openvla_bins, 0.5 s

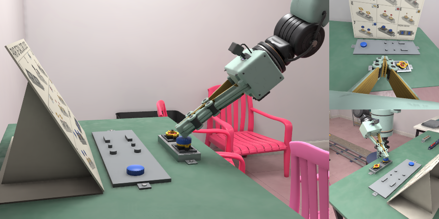R 51 42 889, -77 64 4, -12 -21 97, 0. Camera 293, 2 -98 -21

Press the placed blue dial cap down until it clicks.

127 120 125 128 128 128 0
